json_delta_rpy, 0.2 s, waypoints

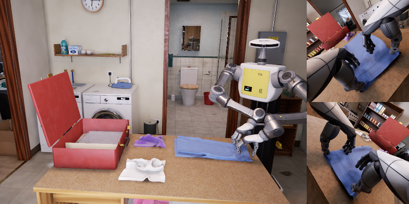R 554 186 46, 13 0 -99, 92 -37 12, 54, tips 13 16 134, 25 86 136, 6 87 135, -11 87 131. L 633 266 46, 1 -13 -99, -47 87 -12, 56, tips 13 -15 134, 24 -87 135, 7 -87 135, -11 -87 131. Base. Camera 1932 928 729, -62 -74 -27, -77 64 1

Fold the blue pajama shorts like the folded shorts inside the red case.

{"right": {"position": {"x": -6.2, "y": 5.1, "z": -4.0}, "grip": 0.54, "thumb": {"thumb_x": -0.4, "thumb_y": -1.4, "thumb_z": 0.0}, "index": {"index_x": 0.2, "index_y": 0.9, "index_z": 0.1}, "middle": {"middle_x": 0.0, "middle_y": 0.2, "middle_z": 0.0}, "ring": {"ring_x": 0.0, "ring_y": -0.3, "ring_z": 0.0}}, "left": {"position": {"x": -4.6, "y": 3.8, "z": -4.0}, "thumb": {"thumb_x": -0.5, "thumb_y": 0.0, "thumb_z": -0.1}, "index": {"index_x": 0.1, "index_y": -0.6, "index_z": 0.4}, "middle": {"middle_x": 0.1, "middle_y": -0.7, "middle_z": -0.1}, "ring": {"ring_x": 0.1, "ring_y": 0.5, "ring_z": 0.0}}, "base": {"forward": 0.0, "left": 0.1, "turn_left": 0.0}}
